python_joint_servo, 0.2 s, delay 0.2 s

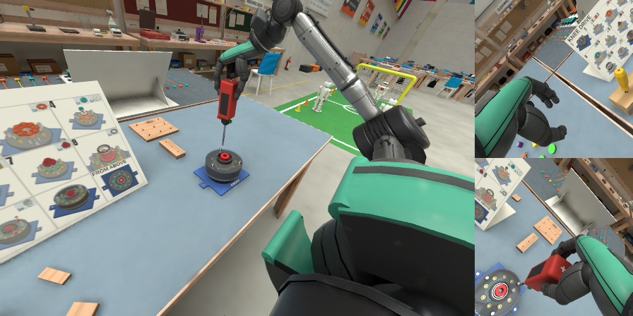R joints 114 91 -71 99 97 -83 -2, 473 -456 1076, 0 0 -100, 98 22 0, 35, tips 16 20 124, 23 71 125, 7 71 125, -10 43 56, -22 42 51. L joints 106 112 -56 115 116 -78 -10, 373 432 1120, 17 -6 -98, -92 34 -18, 40, tips 15 -19 125, 23 -75 126, 6 -74 125, -10 -41 66, -21 -39 60. Torso joints 179. Base. Head -50 31. Camera 149 -70 1235, 43 -66 -61, -75 -64 16
right.servo_j([1.982, 1.582, -1.242, 1.735, 1.690, -1.451, -0.041])
right.gripper.move(0.035)
right.move_thumb(0.016, 0.020, 0.124)
right.move_index(0.023, 0.071, 0.125)
right.move_middle(0.007, 0.071, 0.125)
right.move_ring(-0.010, 0.043, 0.056)
right.move_little(-0.022, 0.042, 0.051)
left.servo_j([1.853, 1.956, -0.979, 2.007, 2.021, -1.361, -0.181])
left.gripper.move(0.040)
left.move_thumb(0.015, -0.019, 0.125)
left.move_index(0.023, -0.075, 0.126)
left.move_middle(0.006, -0.074, 0.125)
left.move_ring(-0.010, -0.041, 0.066)
left.move_little(-0.021, -0.039, 0.060)
torso.move(0.179)
base.move(0.000, 0.000, 0.000)
head.move(-0.881, 0.533)

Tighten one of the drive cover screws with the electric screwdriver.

right.servo_j([1.969, 1.586, -1.248, 1.752, 1.686, -1.430, -0.029])
right.gripper.move(0.021)
right.move_thumb(0.019, 0.060, 0.109)
right.move_index(0.021, 0.050, 0.119)
right.move_middle(0.006, 0.050, 0.117)
right.move_ring(-0.010, 0.043, 0.055)
left.servo_j([1.853, 1.958, -0.979, 2.008, 2.022, -1.361, -0.183])
left.move_middle(0.005, -0.074, 0.125)
head.move(-0.879, 0.533)
